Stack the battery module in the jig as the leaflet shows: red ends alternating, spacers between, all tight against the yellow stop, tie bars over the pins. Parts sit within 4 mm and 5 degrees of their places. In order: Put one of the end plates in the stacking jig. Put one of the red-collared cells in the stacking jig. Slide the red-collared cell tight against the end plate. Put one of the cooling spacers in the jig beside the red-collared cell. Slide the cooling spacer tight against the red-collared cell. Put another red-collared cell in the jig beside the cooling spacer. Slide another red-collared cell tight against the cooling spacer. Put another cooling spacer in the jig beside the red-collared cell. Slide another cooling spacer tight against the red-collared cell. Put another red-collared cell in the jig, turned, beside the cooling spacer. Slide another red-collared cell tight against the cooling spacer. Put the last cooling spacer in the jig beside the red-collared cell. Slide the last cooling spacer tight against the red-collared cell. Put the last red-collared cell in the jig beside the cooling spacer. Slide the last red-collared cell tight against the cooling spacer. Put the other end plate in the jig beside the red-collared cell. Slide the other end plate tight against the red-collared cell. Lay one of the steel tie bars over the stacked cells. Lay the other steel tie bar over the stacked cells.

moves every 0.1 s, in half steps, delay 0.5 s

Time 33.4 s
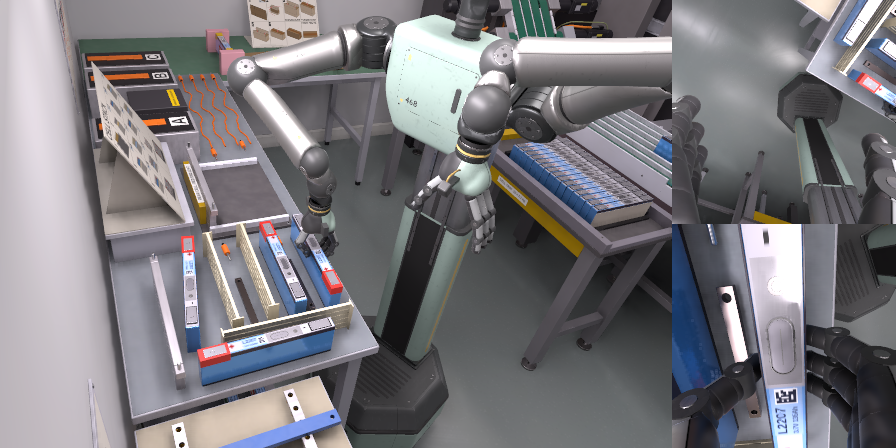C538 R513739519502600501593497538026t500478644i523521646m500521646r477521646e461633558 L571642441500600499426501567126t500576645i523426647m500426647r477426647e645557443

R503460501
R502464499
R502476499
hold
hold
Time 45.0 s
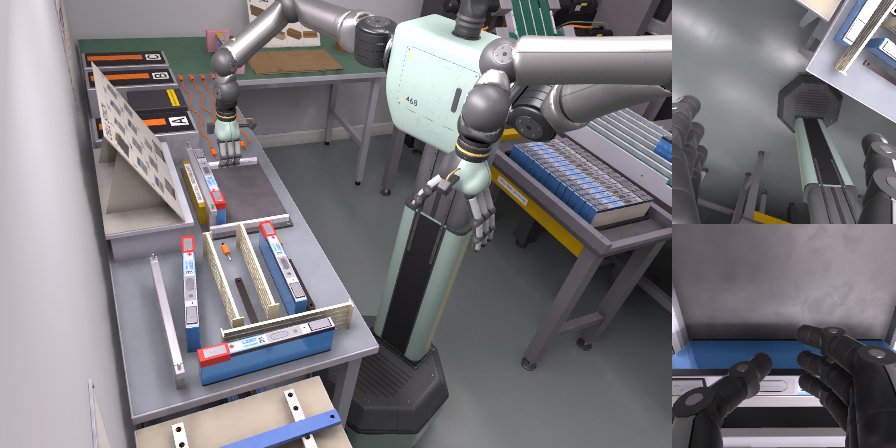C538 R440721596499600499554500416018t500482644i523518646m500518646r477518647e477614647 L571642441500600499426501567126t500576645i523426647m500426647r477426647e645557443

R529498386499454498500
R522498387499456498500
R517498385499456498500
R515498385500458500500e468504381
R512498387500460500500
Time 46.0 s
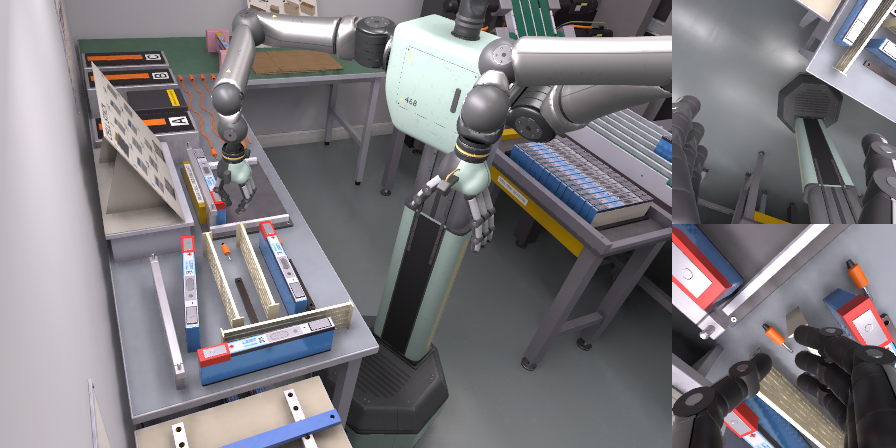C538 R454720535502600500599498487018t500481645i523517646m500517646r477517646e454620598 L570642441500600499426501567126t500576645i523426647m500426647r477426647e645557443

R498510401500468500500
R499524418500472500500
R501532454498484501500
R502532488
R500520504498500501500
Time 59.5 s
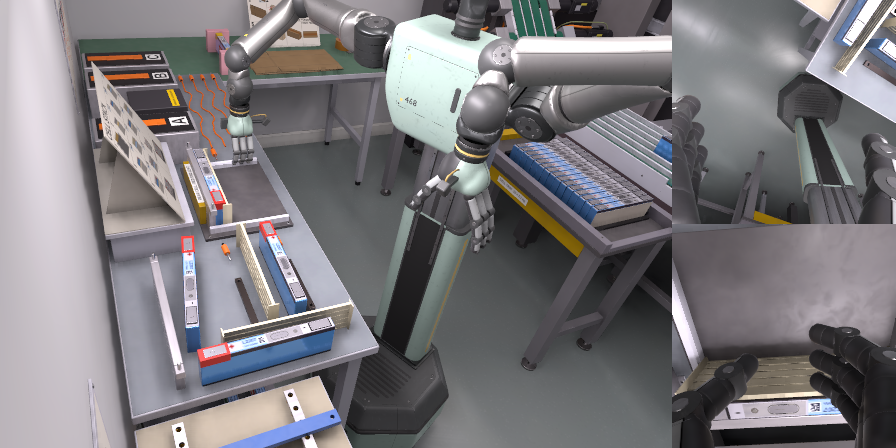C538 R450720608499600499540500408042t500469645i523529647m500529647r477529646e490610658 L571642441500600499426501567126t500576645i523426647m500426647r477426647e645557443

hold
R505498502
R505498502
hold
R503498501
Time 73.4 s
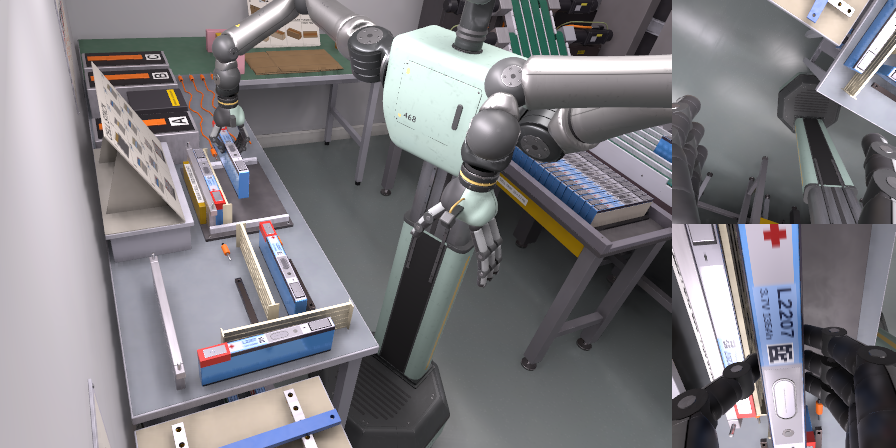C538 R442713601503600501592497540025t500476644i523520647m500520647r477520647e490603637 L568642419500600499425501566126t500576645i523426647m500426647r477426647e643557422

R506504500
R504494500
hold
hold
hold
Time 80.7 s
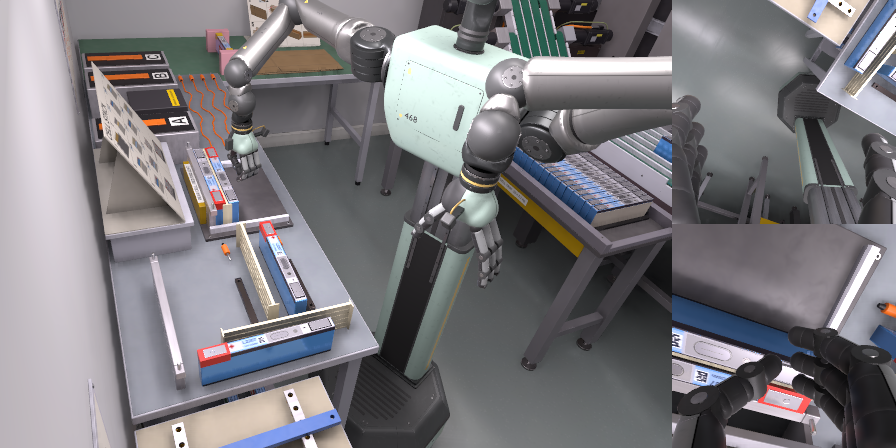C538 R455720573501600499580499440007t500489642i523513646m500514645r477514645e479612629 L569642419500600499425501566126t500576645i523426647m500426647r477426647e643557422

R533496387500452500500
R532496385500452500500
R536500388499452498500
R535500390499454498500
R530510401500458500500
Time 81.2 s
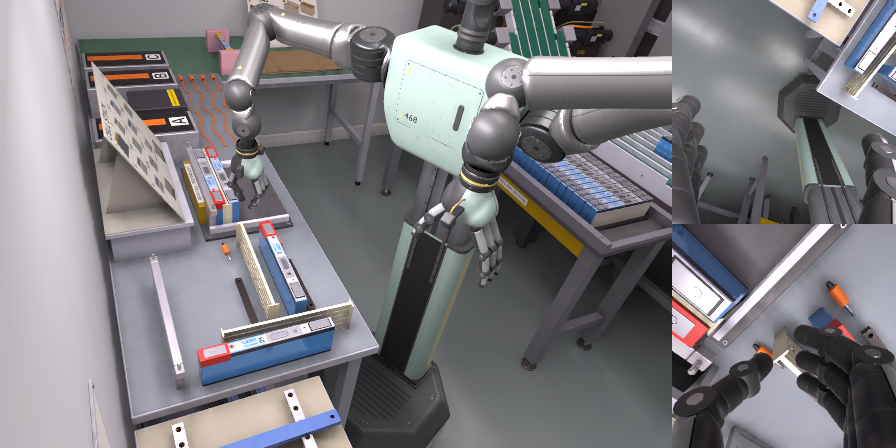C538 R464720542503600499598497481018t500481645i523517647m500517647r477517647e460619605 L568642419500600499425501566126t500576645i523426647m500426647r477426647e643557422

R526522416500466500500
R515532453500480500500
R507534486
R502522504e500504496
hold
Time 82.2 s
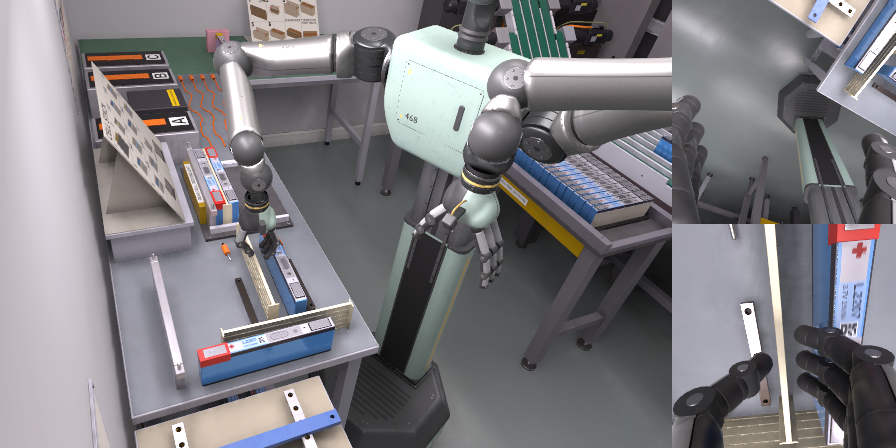C538 R474727502504600502593496537018t500481645i523517647m500517647r477517647e451626564 L569642419500600499425501566126t500576645i523426647m500426647r477426647e643557422

R500500504
hold
hold
hold
R500512500
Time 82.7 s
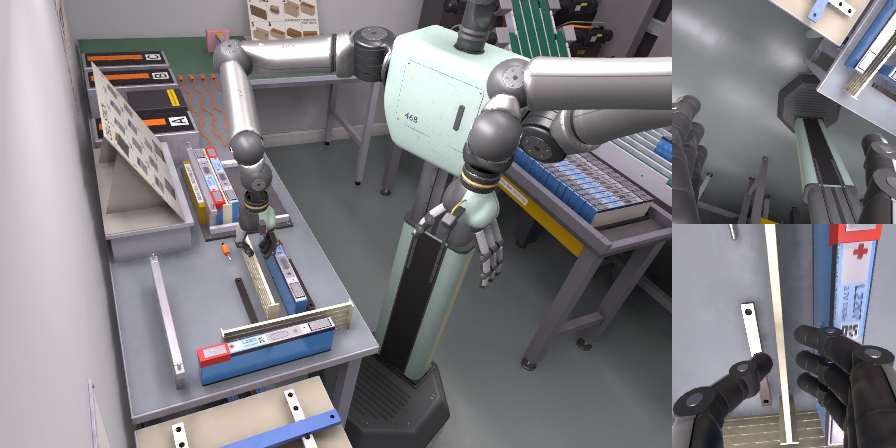C538 R474727502504600502593496537018t500481645i523517647m500517647r477517647e451626564 L569643419500600499425501566126t500576645i523426647m500426647r477426647e643557422

R500526500
R501534502
R501534502
R501532502
R501524502
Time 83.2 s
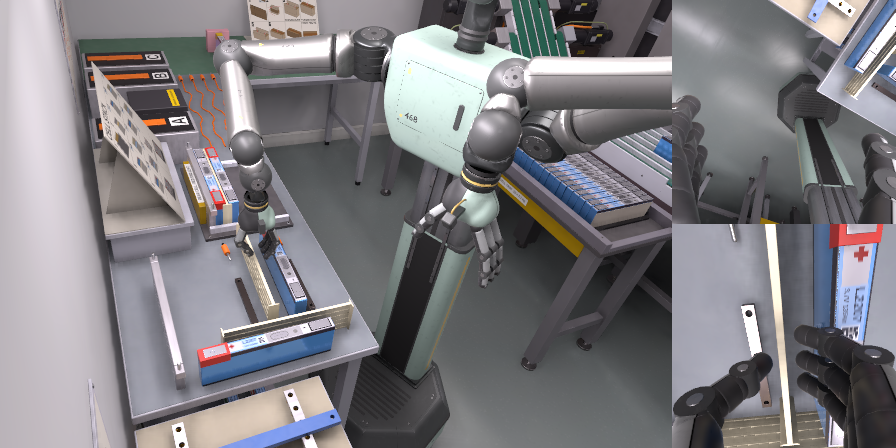C538 R474728502504600502593496537018t500481645i523517647m500517647r477517647e451627564 L569642419500600499425501566126t500576645i523426647m500426647r477426647e643557422

R502514504
R503504501
hold
hold
Rt500502500i500497500m500498500r500498500
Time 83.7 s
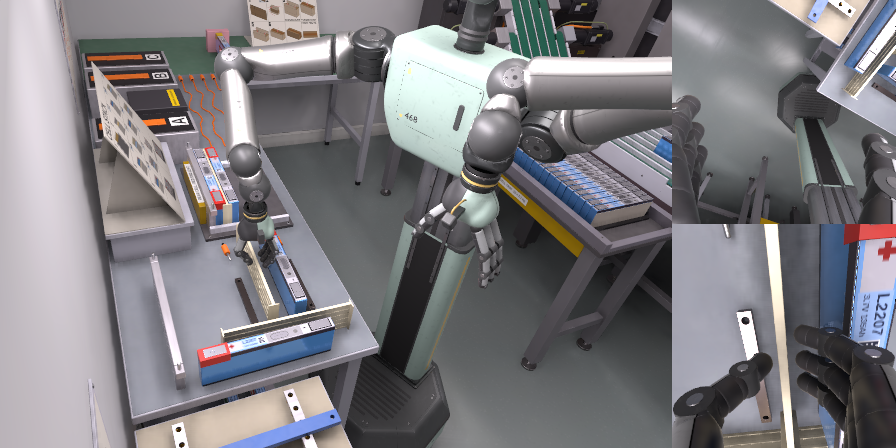C538 R474737502504600502593496537018t500481645i523517647m500517647r477517647e452631563 L569642419500600499425501566126t500576645i523426647m500426647r477426647e643557422

Rt500505500i500494500m500494500r500494500
hold
Rt500505500i500494500m500494500r500494500
Rt500505500i500494500m500494500r500494500
Rt500505500i500494500m500494500r500494500
Rt500501500i500499500m500494500r500494500
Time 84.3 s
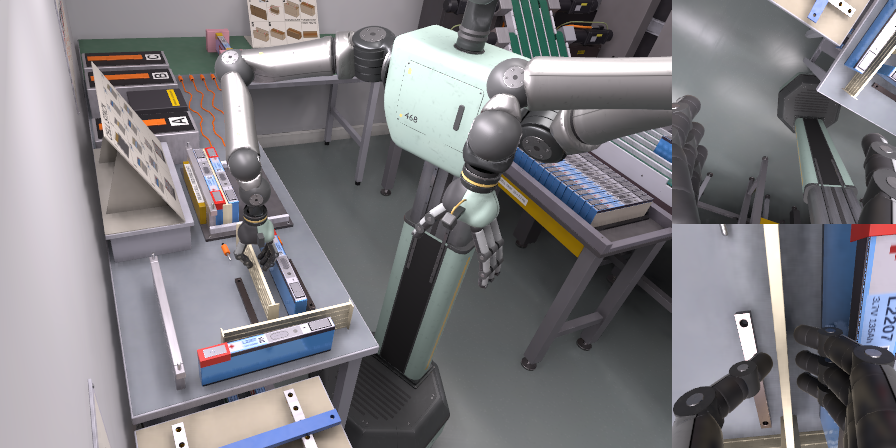C538 R474738502504600502593496537017t500482645i523516647m500517647r477517647e452632562 L569642419500600499425501566126t500576645i523426647m500426647r477426647e643557422

Rt500507497i500495498m500496498r500496498
R501500502t500520489i500489494m500490494r500490494
Rt500532480i500483491m500484491r500485491
R501496502t500533478i500482491m500483491r500483491
R503478501t500532479
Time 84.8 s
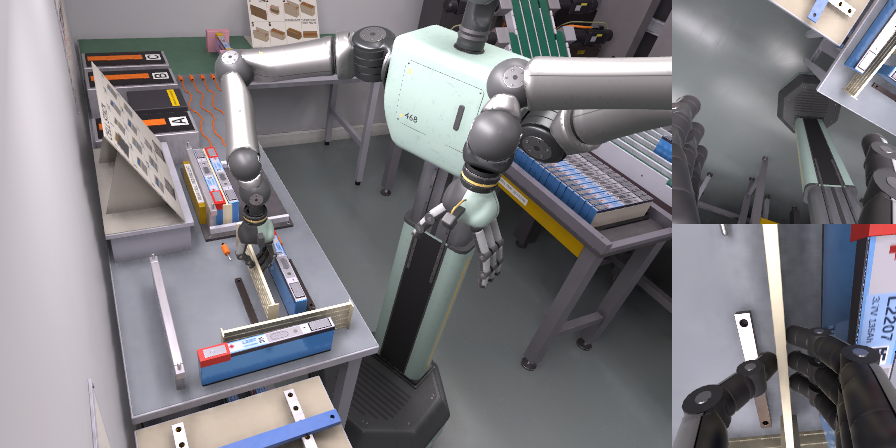C538 R474738502504600502593496537005t500487646i523509648m500509648r477509648e452632562 L569642419500600499425501566126t500576645i523426647m500426647r477426647e643557422

R503458501m500483491
R501430502t500531480
R501406502e491450510
R501394502e491428504
R499396509e493414505 Le496498500
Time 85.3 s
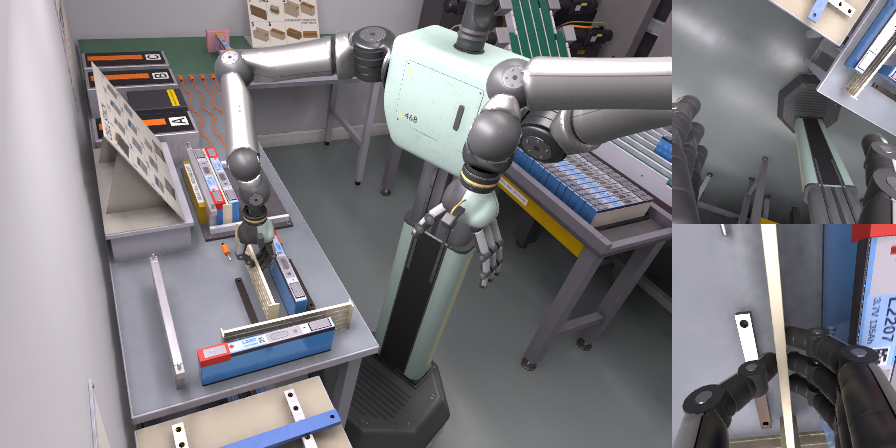C538 R474738503504600502593496537001t500489644i523508646m500508646r477508646e452631563 L569643419500600499425501566126t500576645i523426647m500426647r477426647e643557422

R491414536e499418533 Le496500500
R482440570e505446574
R473466598
R468486615500498500500
R466498622
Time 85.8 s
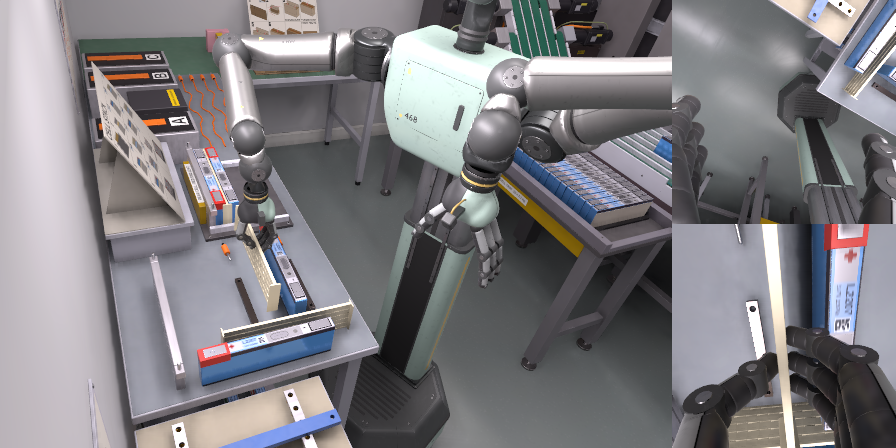C538 R474716503504600501593496537001t500489644i523508646m500508646r477508646e450615566 L569642419500600499425501566126t500576645i523426647m500426647r477426647e643556422

R469500619
R470498614
R470498614
R470498616503498501500
R471498618
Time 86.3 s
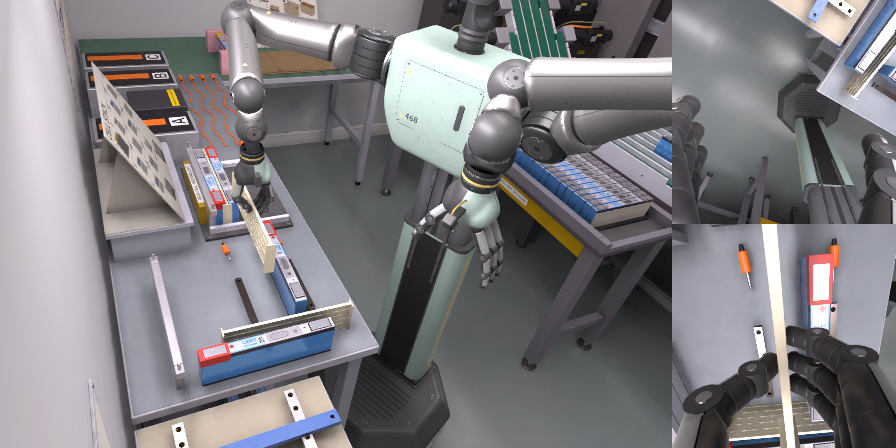C538 R467705525504600501592496538001t500489644i523508646m500508646r477508646e456610596 L569642419500600499425501566126t500576645i523426647m500426647r477426647e643557422

R472500615500500500500e573494578
R472500615500500500500e569468562 Le497498499
R471498618e564448549 Le496500500
R470500614e554438536
R471506612500498500500e546446527
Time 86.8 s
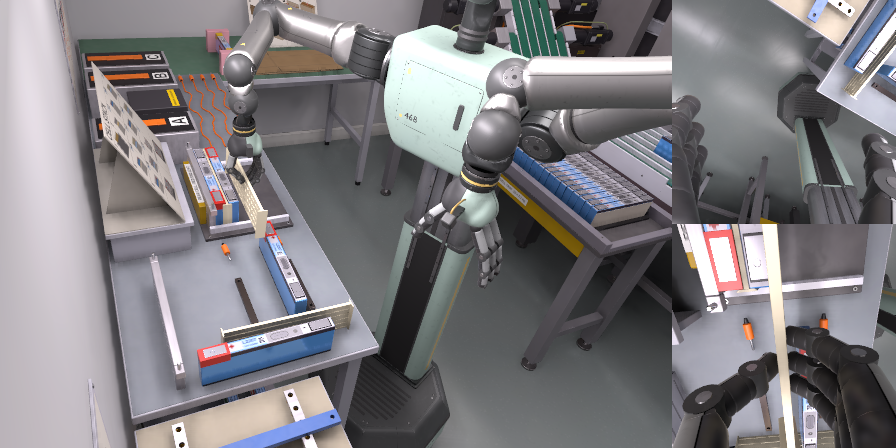C538 R459705557504600501592496539001t500489644i523508646m500508646r477508646e475616626 L569642419500600499425501566126t500576645i523426647m500426647r477426647e643557422

R473518602
R483546570
R495570535501500502500
R500576511
R503566501
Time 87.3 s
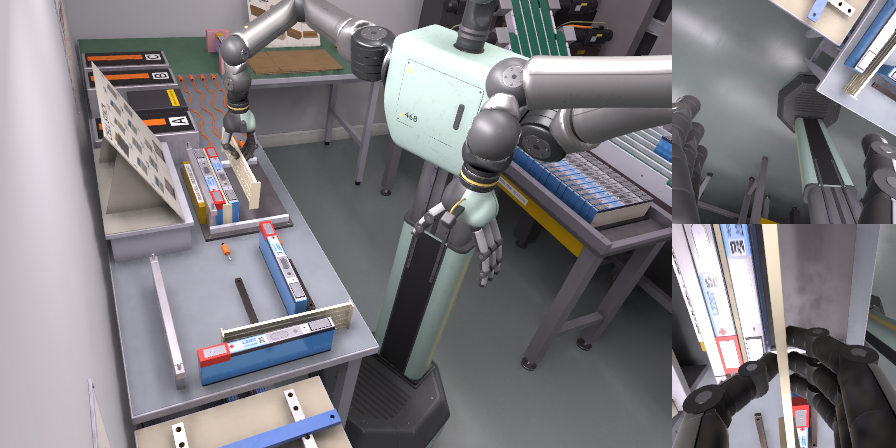C538 R451705589504600501592496539001t500489644i523508646m500508646r477508646e492603639 L568642419500600499425501566126t500576645i523426647m500426647r477426647e643556422

R504544498
R504526500
R504510500
R504500500
hold
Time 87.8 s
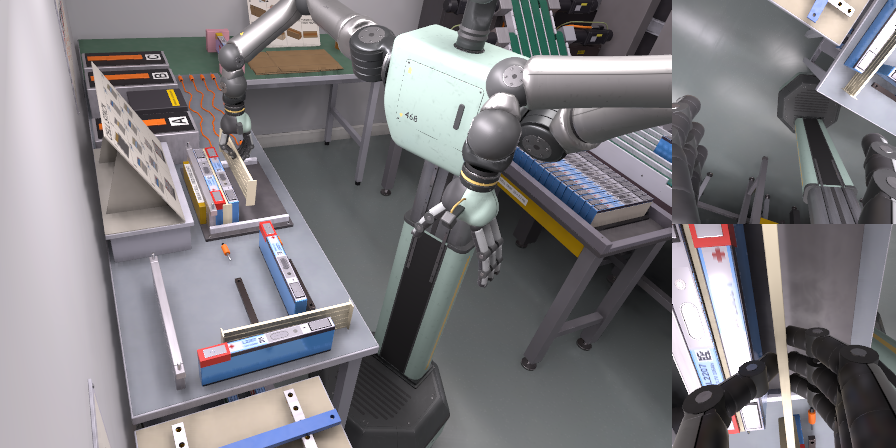C538 R447721602504600501592495540001t500489644i523508646m500508646r477508646e489605637 L568642419500600499425501566126t500576645i523426647m500426647r477426647e643556422

hold
hold
hold
R504508500502500499500e495508498
R504518500e488514492
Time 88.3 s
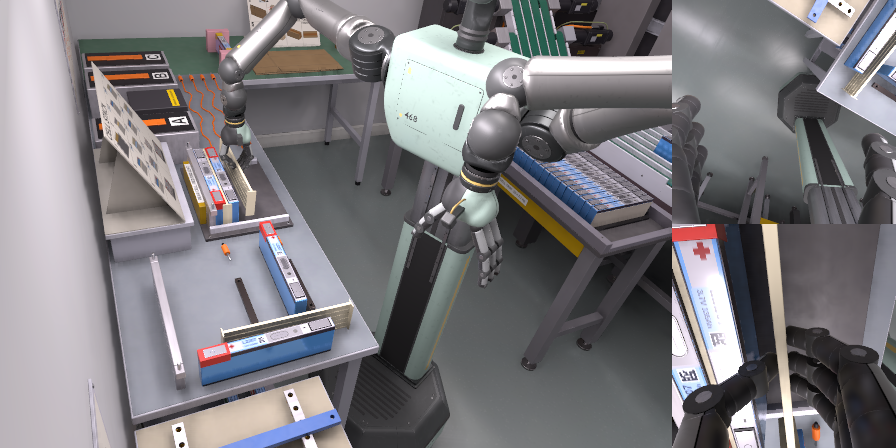C538 R447727602504600502592496540001t500489644i523508646m500508646r477508646e487605636 L569642419500600499425501566126t500576645i523426647m500426647r477426647e643556422

R502524499502502499500e485512491
R503526501
R503524501
R504522500
R504510500
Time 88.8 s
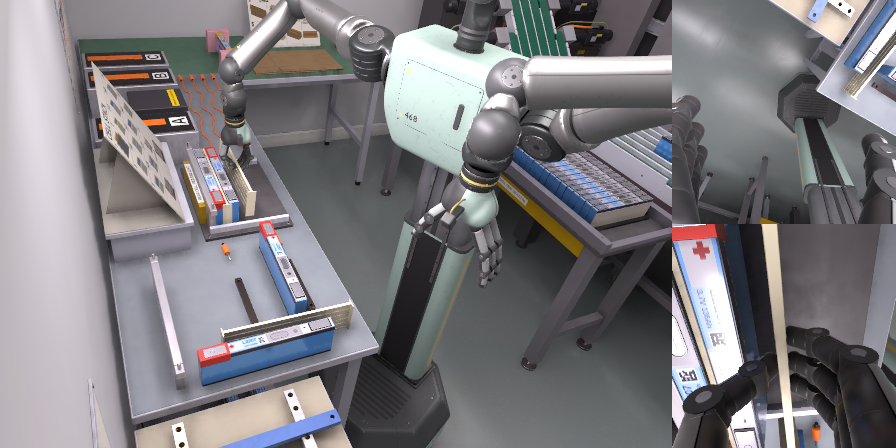C538 R447728602504600502592495540001t500489644i523508646m500508646r477508646e486607635 L568642419500600499425501566126t500576645i523426647m500426647r477426647e643556422

hold
hold
R503500501
Rt500524487i500486494m500486494r500486494
Rt500508496i500495498m500495498r500495498
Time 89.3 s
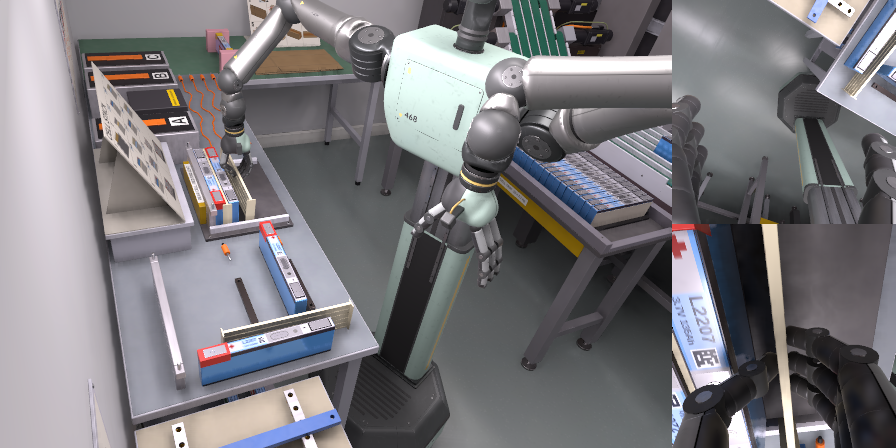C538 R447735602505600503592495539001t500489644i523508646m500508646r477508646e483609633 L568642419500600499425501566126t500576645i523426647m500426647r477426647e643556422

R503500501499500503500t500499500i500501500m500501500r500501500
hold
Ri500501500m500501500r500501500
Rt500500499i500501500m500501500r500501500
R503498501499500503500t500498500i500503500m500503500r500503500
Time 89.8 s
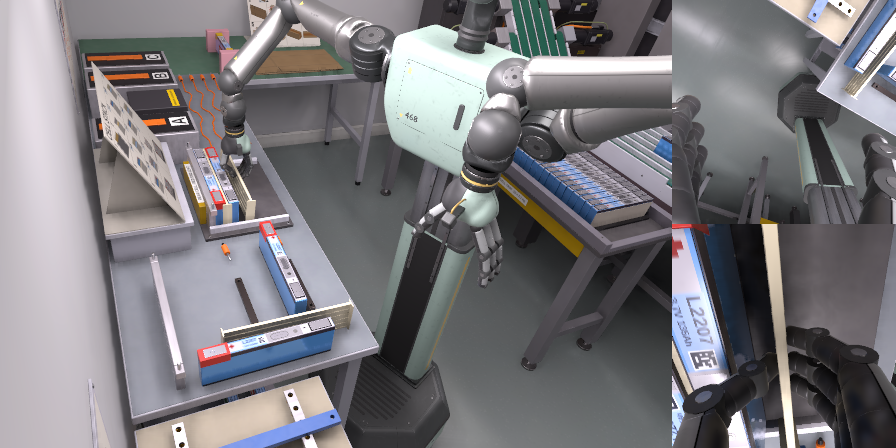C538 R447735602505600503592495539002t500489644i523508647m500508646r477508646e483609633 L569642419500600499425501566126t500576645i523426647m500426647r477426647e643556422

R503482501498500505500t500495500i500507500m500507500r500507500
R505464502498502505500t500493501m500506500r500506500
R514462507495518504500t500495501i500504500m500504500r500504500
R524472516494538502500
R530484525494554500500t500500501e540492524
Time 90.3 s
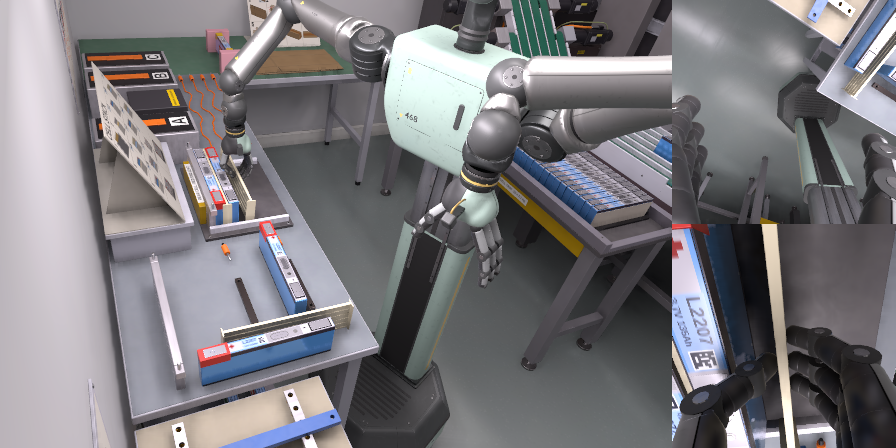C538 R447735602504600502592496539006t500486644i523510647m500510647r477510647e484608633 L568642419500600499425501566126t500576645i523426647m500426647r477426647e643556422

R533494527493560499500t500501500e543496525
R533500527494562500500t500502500e545496525
R533502527496562500500e544498523
R527508523494564500500e541504520
R520514516494564502500e530512514
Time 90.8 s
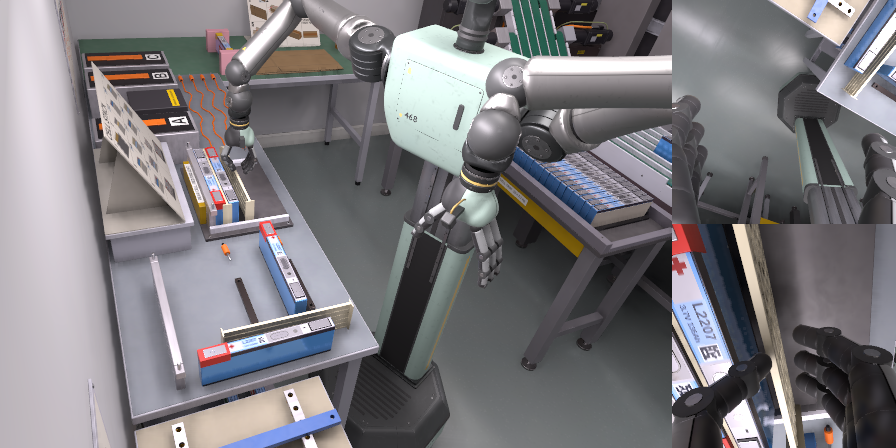C538 R450728605500600499598500520018t500480645i523516647m500516647r477516647e493604640 L569642419500600499425501566126t500576645i523426647m500426647r477426647e643556422

R509524507495562504500e519520509
R500534500495562504500e506530504
R495538498495562504500e498532501
R495538498495564504500e499532503
R495544498497558503500e495536498
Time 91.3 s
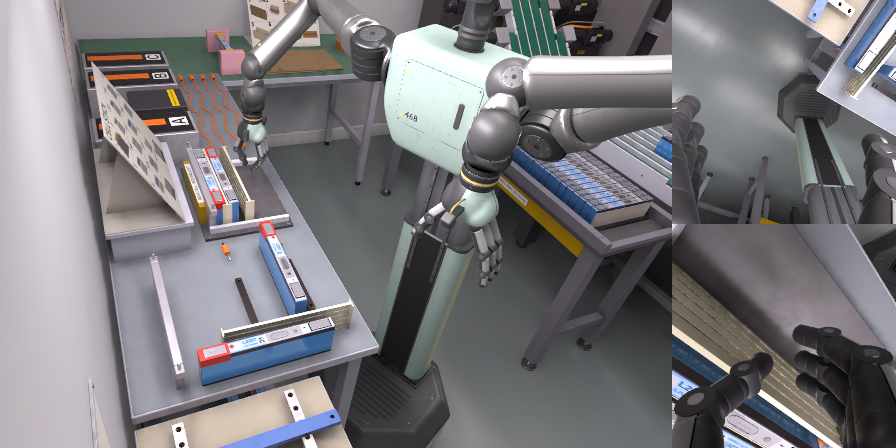C538 R458730612497600493593500462016t500482645i523516647m500516647r477516647e504605645 L568642419500600499425501566126t500576645i523426647m500426647r477426647e643556422

R491552495498550505500
R484548494499530503500
R479538491
R476520488
R475506487501500502500
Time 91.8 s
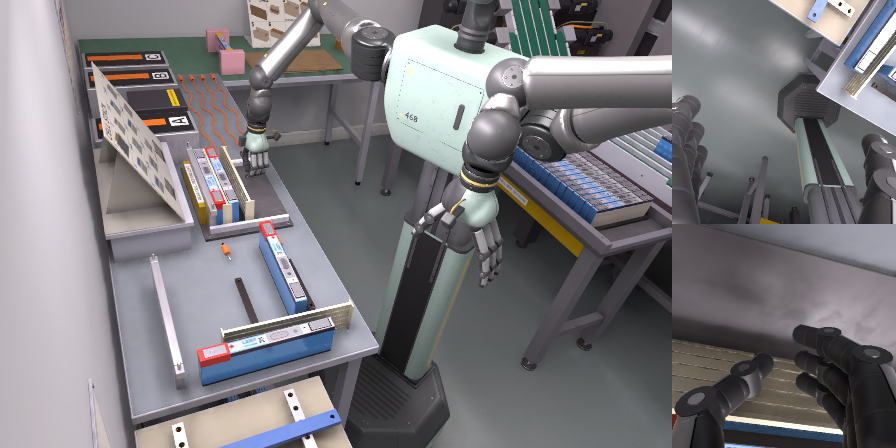C538 R457740611490599493556500417016t500482645i523516647m500516647r477516647e504614646 L568642419500600499425501566126t500576645i523426647m500426647r477426647e643556422

R478498488
R478496488
R478496490
R480498489
R488498492
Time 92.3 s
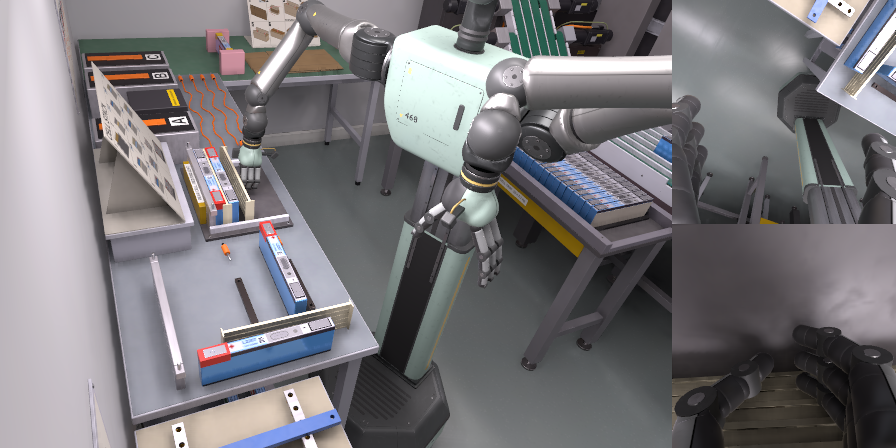C538 R451750609487599494540500408016t500482645i523516647m500516647r477516647e495619641 L568642419500600499425501566126t500576645i523426647m500426647r477426647e643557422

hold
hold
hold
R508488503t500498500i500502500m500501500r500502500
R521474509500500500500t500495500i500505500m500505500r500506500
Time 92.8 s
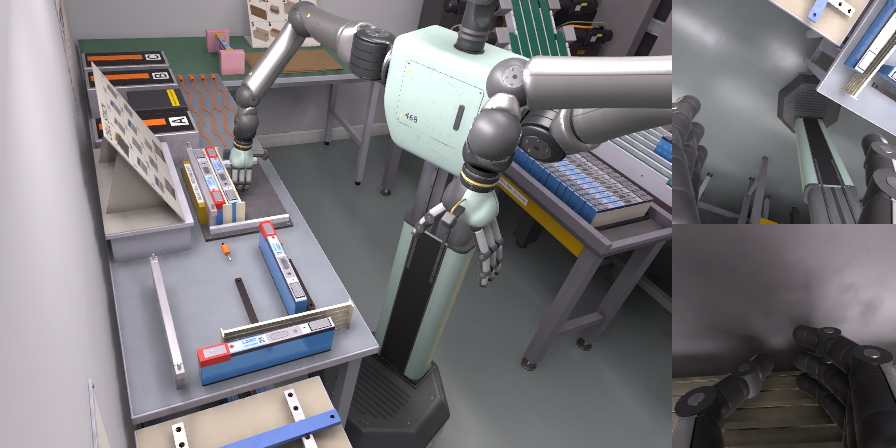C538 R446750606488599495540500408016t500482645i523516647m500516647r477516646e491619638 L569642419500600499425501566126t500576645i523426647m500426647r477426647e643557422

R526446511502500495500t500492500i500508500m500508500r500511500
R523418508504500490500t500489500i500510500m500511500r500511500
R512400504505500487500t500491500i500509500m500509500r500508500
R507396495505500487500e515476509
R510416461506500489500e495488498 Le497496499
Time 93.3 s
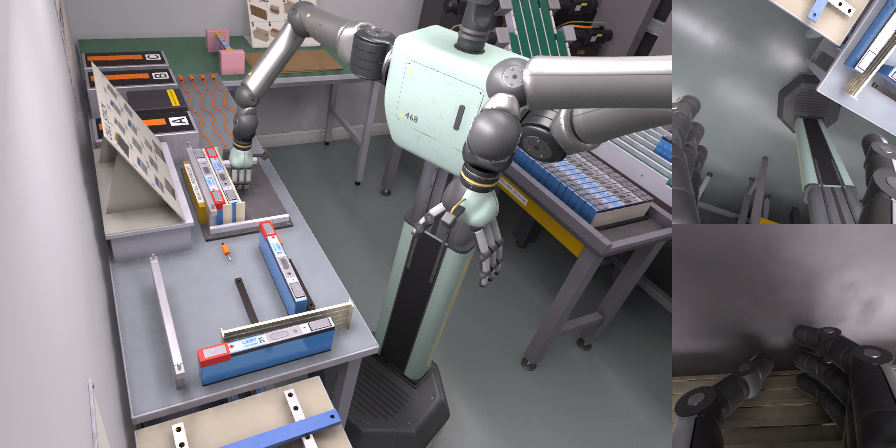C538 R446749607487599495540500408017t500481645i523517647m500517647r477517646e494618640 L568642419500600499425501566126t500576645i523426647m500426647r477426647e643557422

R518442428505500491500t500498500e470500486
R526470401504500494500e451508475
R529488388e438512465
R532496385
R533496387
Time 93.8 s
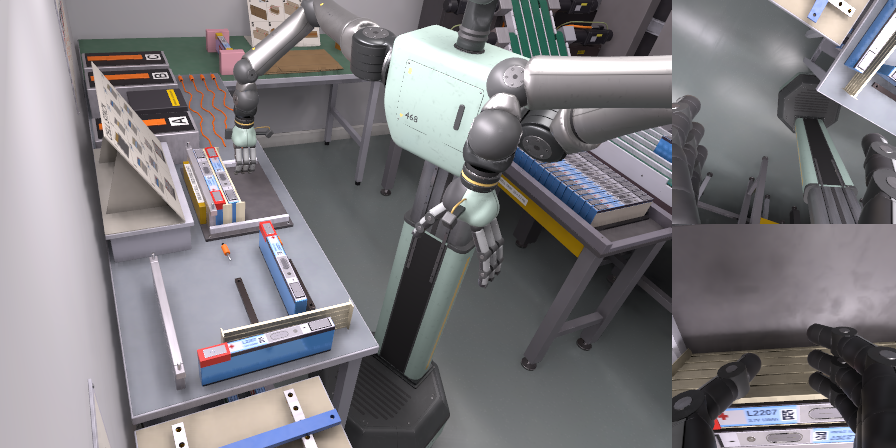C538 R450726607496600498540500408040t500470645i523528647m500528647r477529647e500611644 L569642419500600499425501566126t500576645i523426647m500426647r477426647e643556422

R534498389500500500500
R533498387
R532498385500500500500
R530498386
R530498386500500500500
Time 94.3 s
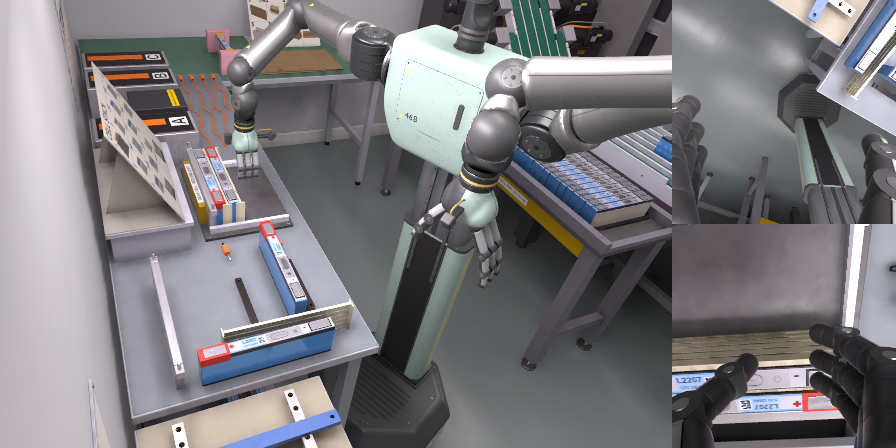C538 R456720578499600501540501408042t500469645i523529647m500529647r477529647e483614633 L568642419500600499425501566126t500576645i523426647m500426647r477426647e643556422

R531498387e434506378
R531498387
R530496386500500500500
R532498385
R532498385501500502500
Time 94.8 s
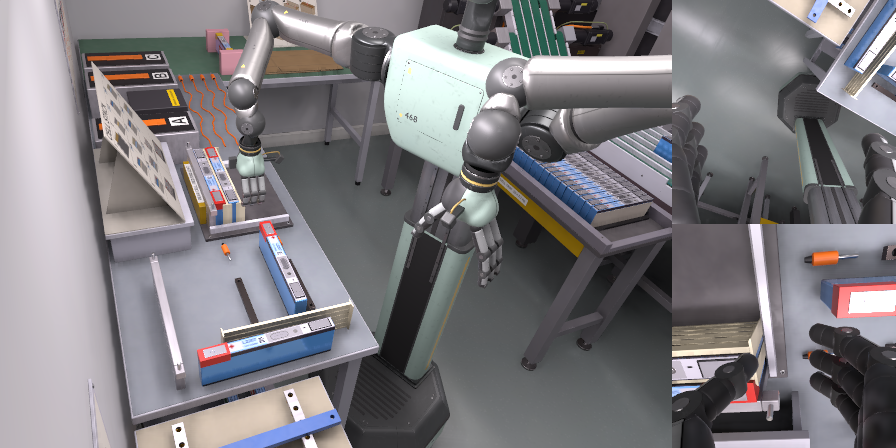C538 R464720547499600501540502408042t500469645i523529647m500529647r477529647e462617608 L568642419500600499425501566126t500576645i523426647m500426647r477426647e643556422

R530498386
R530498386e501504372
R531500387500500500500e511500374
R531498387e521488372
R529498388e529488377
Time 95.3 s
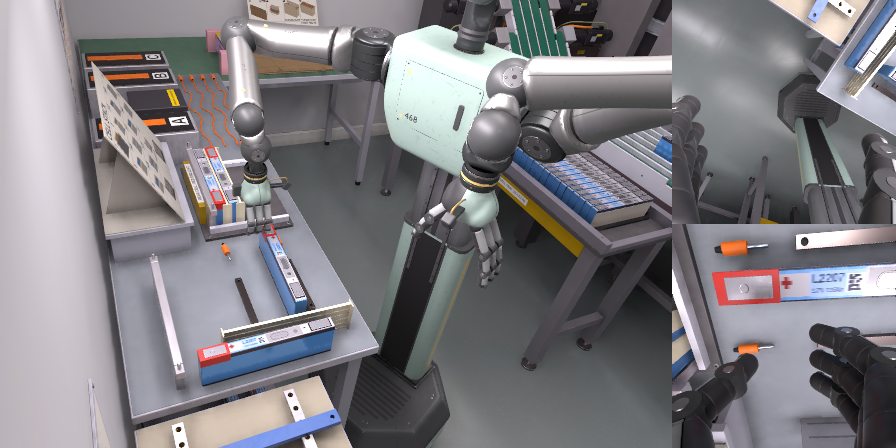C538 R471720516499600502540502408042t500469645i523529647m500529647r477529647e451619573 L569642419500600499425501566126t500576645i523426647m500426647r477426647e643556422

R528498389e537494385
R529498386500500500500
R529498386
R530498390e561502397
R530500390e572488397
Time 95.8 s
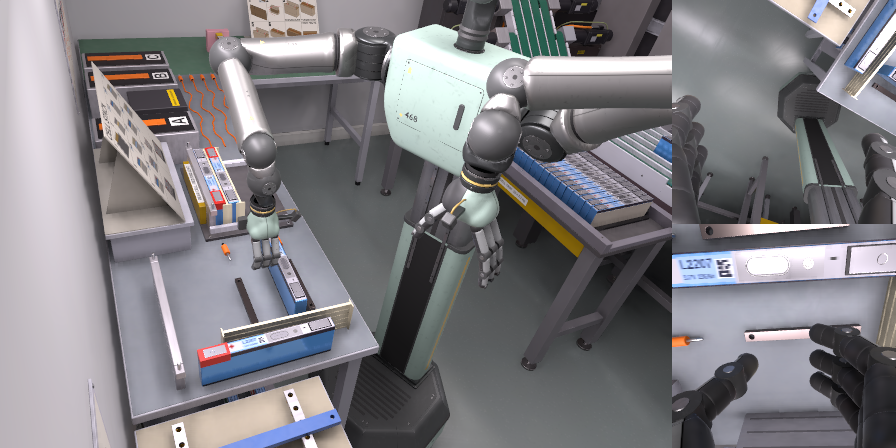C538 R479720484499600503540503408042t500469645i523529647m500529647r477529647e454618539 L569642419500600499425501566126t500576645i523426647m500426647r477426647e643556422

R526506396499498503500e579498404
R522514413e577514420
R513526449
R504530483
R497522503
